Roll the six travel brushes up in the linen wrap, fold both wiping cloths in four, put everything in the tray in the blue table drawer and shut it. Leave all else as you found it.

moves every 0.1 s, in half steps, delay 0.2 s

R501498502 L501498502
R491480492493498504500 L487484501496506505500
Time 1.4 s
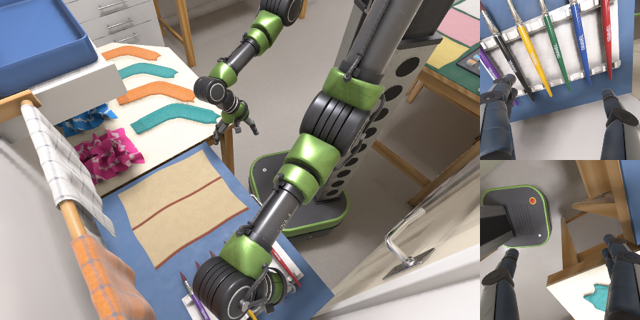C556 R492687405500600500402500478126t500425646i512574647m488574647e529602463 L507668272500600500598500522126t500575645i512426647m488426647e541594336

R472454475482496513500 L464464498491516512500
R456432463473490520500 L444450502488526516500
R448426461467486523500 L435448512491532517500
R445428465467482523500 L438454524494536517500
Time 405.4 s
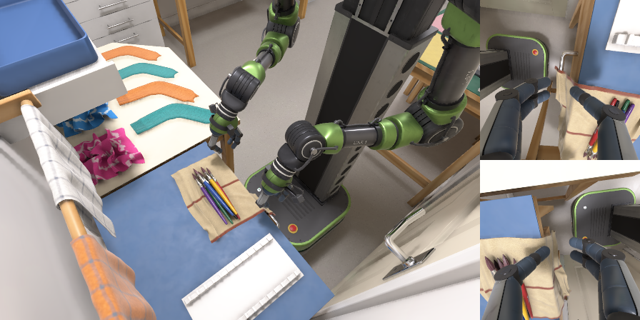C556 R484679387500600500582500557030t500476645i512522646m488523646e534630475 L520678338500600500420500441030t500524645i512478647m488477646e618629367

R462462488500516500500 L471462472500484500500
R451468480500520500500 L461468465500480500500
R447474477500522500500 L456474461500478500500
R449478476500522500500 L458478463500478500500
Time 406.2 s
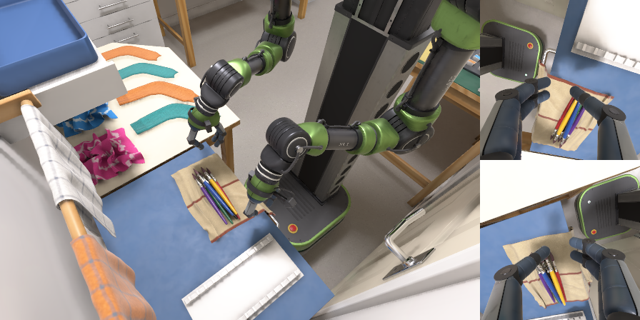C556 R470668381500600500592500539030t500476645i512522646m488523646e529633461 L509667327500600500433500425030t500524645i512478647m488477646e602633365

R497496498 L495496497497498500500
hold
hold
hold
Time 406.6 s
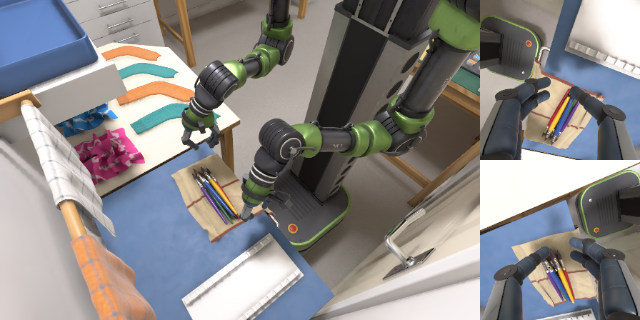C556 R467667380500600500594500535030t500476645i512522646m488523646e527634457 L506666325500600500436500423030t500524645i512478647m488477646e597634363

R495502497499502502500t500504500i500496500m500496500 L496500499500498500500t500496500i500504500m500503500
R489504492499506502500t500505500 L485502497502494501500t500495500m500504500
R480506486498510499500t500502500i500499500m500499500 L473506493502490501500t500498500i500501500m500501500
R473506479498514499500t500504499i500497500m500497500 L461508489502486501500t500496499i500503499m500503500
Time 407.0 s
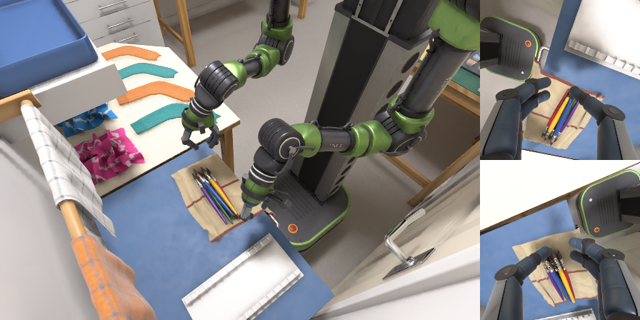C556 R467667380500600500594500534027t500478645i512521646m488521646e527634457 L506666325500600500437500422027t500522645i512479647m488479646e597634363

R467508474498518499500t500501500i500498500m500498500 L455510488502482501500t500499500i500502500
R464510472498518499500t500504499i500497499m500497499 L450510487502482501500t500496499i500504499m500503499
R462510471498520499500t500509497i500494498m500494498 L449510486502482501500t500492497i500507498m500505498
R462510471498520499500t500500501i500500501m500500501 L449510486502480501500t500501500i500499500m500500501
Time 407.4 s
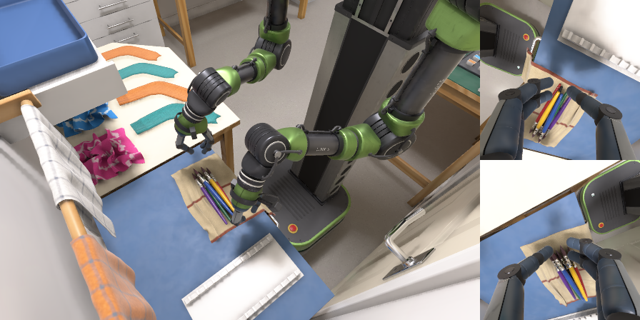C556 R461668376501600499597500526020t500481645i512518646m488518646e524634452 L499668323500600501444501417020t500519645i512482646m488482646e590634361

R462510471500520500500t500497501m500501501 L449510486502480501500t500503501i500498501m500499501
R462512471498518499500i500503501 L449510486500480500500
R462512471498518499500 L449512486500482500500
R464516472498518499500 L452516485502482501500
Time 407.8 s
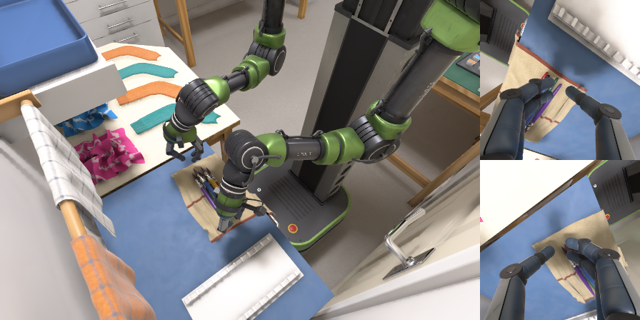C556 R454671369502600498599498512019t500482645i512517647m488517647e517634442 L488671320499600502456502410019t500518645i512483646m488483646e577634357

R472524477499516502500 L459524488502484501500
R480534483499512502500 L471534492500488503500
R489542492 L485542497
R497544498 L496544499
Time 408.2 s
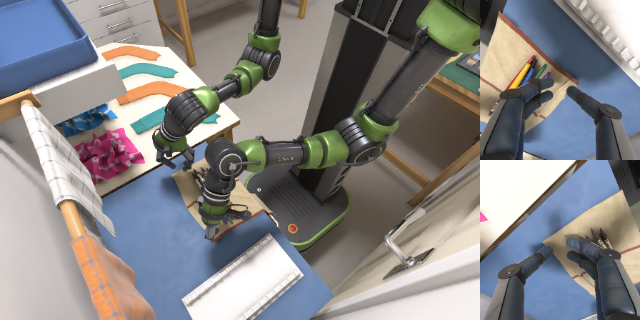C556 R448675365502600497600498502020t500481645i512518646m488518647e513633437 L480675317499600503466502406020t500519645i512482647m488482646e569632355

R500538500 L500538500
R502528501 L503528500
hold
R502506501
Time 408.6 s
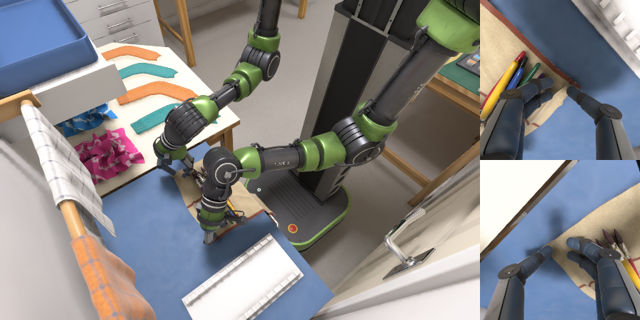C556 R447683364502600497600498501020t500481645i512518646m488518647e513633437 L479682317498600503466502406020t500519645i512482647m488482646e569632355

L502502501
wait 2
Rt500503500i500496500m500496500 Lt500497501i500504500m500504500
Rt500504500m500495500 Lt500496500i500505500m500505500
Ri500496500m500495500 Lt500496500
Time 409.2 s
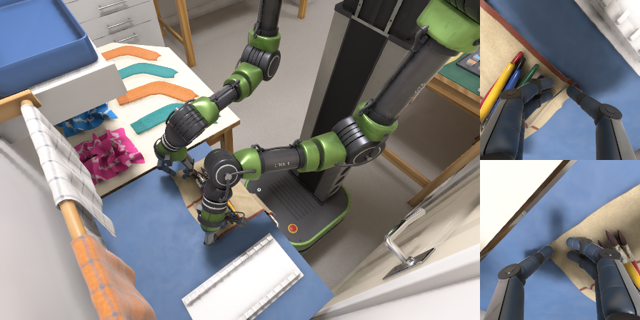C556 R447683364501600497600499501019t500482645i512517646m488517647e513633437 L479683317498600502466502406019t500518645i512483647m488483646e569632355

Rt500504501i500496500m500495500 Lt500495500i500505500m500505500
Rt500503501i500496500m500495500 Lt500496500i500505500m500505500
Rt500504500i500496500m500495500 Lt500496500i500505500m500505500
Rt500505500i500495500m500495500 Lt500496500i500505500m500505500
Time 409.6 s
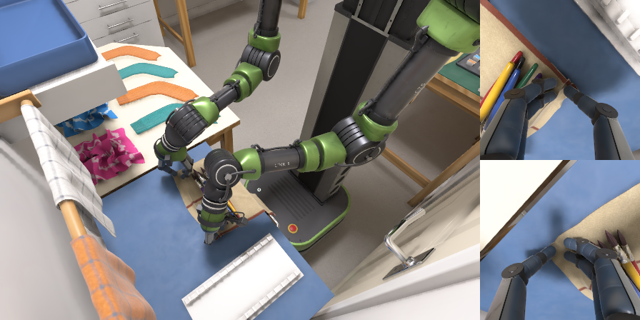C556 R447683364501600497600499501010t500486645i512514646m488512647e513633437 L479683317498600503466502406009t500513645i512487647m488488647e569632355

Ri500495500m500495500 Lt500496500i500505500m500505500
Rt500504500m500494500 Lt500496500i500505500m500505500
Rt500504500i500495500m500494500 Lt500496500i500506500m500505500
Rt500504500i500495500m500494499 Lt500496500m500506499
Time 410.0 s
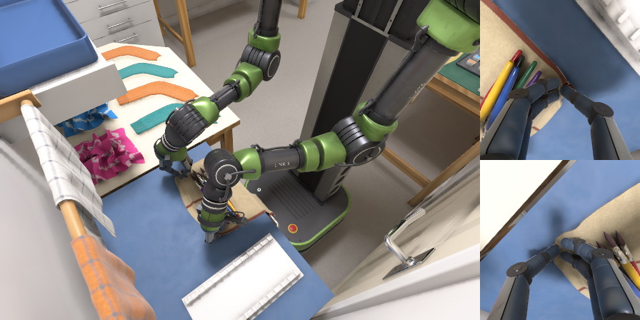C556 R447683364501600497600499501000t500492645i512509647m488506647e513633437 L479683317498600503466502406000t500508645i512492647m488494647e569632355

Rt500504500i500495500 L503502500t500495500i500501499m500506499
Rt500505500i500494500m500497499 Lt500496500
Rt500503498i500497498m500496498 Lt500493497i500508497m500508497
Rt500510495i500491496m500490496 Lt500487493i500513495m500513494
Rt500516491i500487493m500486493 Lt500483490i500516494m500517492
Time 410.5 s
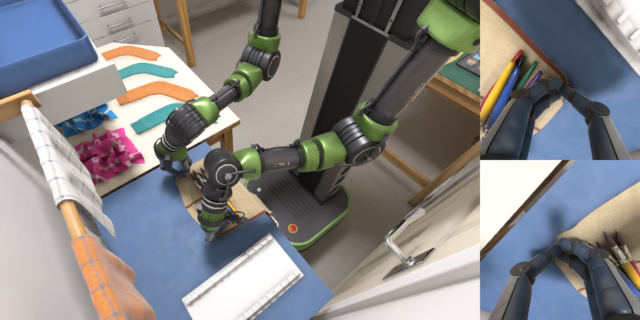C556 R447683364501600497600499501000t500494646i512507647m488503647e513633436 L479683317498600503466502406000t500507647i512493647m488495648e569632355

Rt500517491i500486494m500485493
Lm500516492
hold
Rt500514493
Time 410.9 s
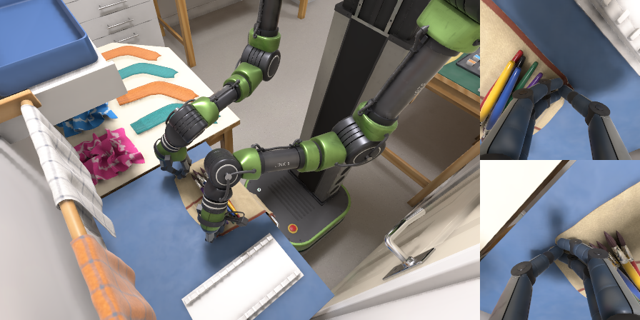C556 R447683364502600497600498501000t500497644i512503646m488501647e513633436 L479683317498600503466502406000t500506646i512496647m488495648e569632355

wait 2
R499500502 L501500498
R498498499 L500500497
R495494497 L496496495
R493492495 L493492495
R489490495 L490492493
R489492492 L490492493i500513493
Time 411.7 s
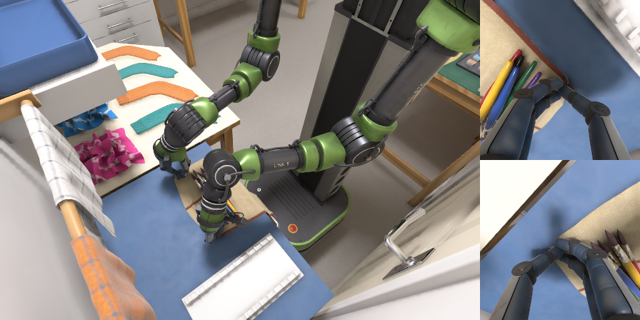C556 R446683363502600497600498501000t500498644i512503646m488501647e513633436 L478682316498600503466502406000t500506646i512496647m488496648e569632355

R489492492 L489494492
R487496491 L489494492
R487496491 L487496491
R487498491 L487498491
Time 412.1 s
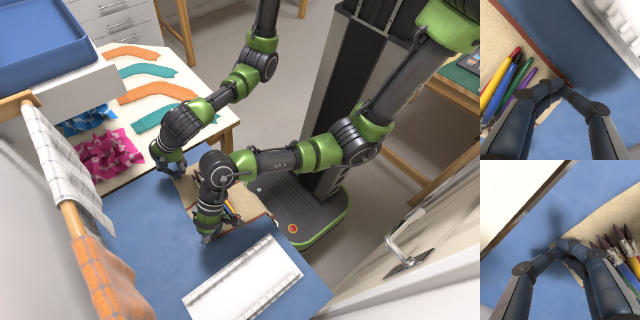C556 R444681362502600497600498501000t500498644i512503646m488501647e511632434 L476681315498600503466502406000t500506645i512496647m488496648e566632354

R487498491 L487498491
R489498492t500498501i500501501m500503500 L489496492
R490496493 L492498494
R493496495t500498501 L496498495
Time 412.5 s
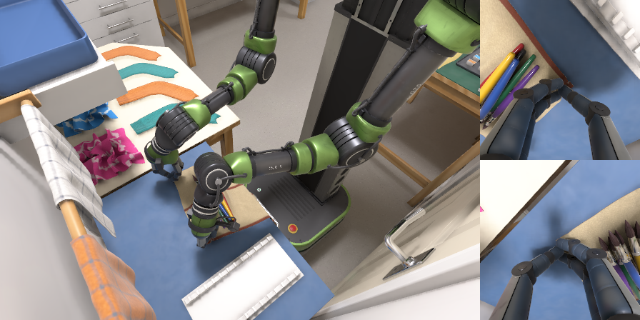C556 R441681360502600497600498501000t500497644i512503646m488501647e509632432 L474681313498600503466502406000t500506645i512496647m488496648e564631353

Rt500501500m500500499
Rt500500499
Rt500500499
Ri500499499
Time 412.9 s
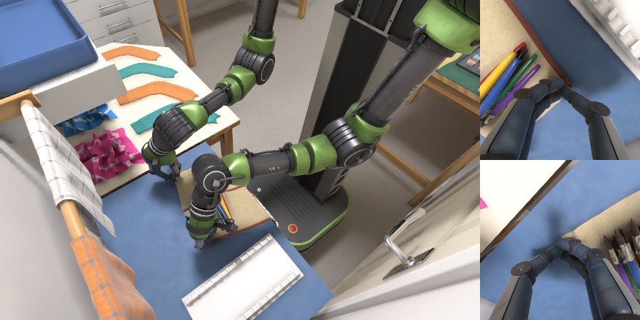C556 R440681359502600497600498501000t500496645i512504647m488504647e508631430 L473681312498600503466502406000t500506645i512496647m488496648e562631353

Rt500502500i500498499m500498499
hold
hold
R504496501t500500499i500500499m500500499
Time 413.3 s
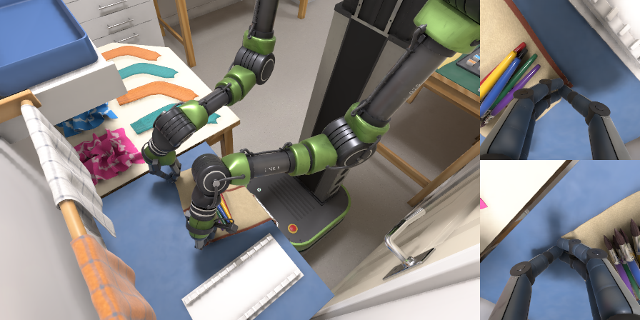C556 R440681359502600497600498501000t500496645i512504647m488504646e508631430 L473681312498600503466502406000t500506645i512496647m488496648e562631353

R506492502502498501500t500492500i500507500m500507500
R508486503503494502500t500484500i500514500m500515500
R510484503503492502500t500482501i500515500m500515500
R515484506504488501500i500513500m500513500
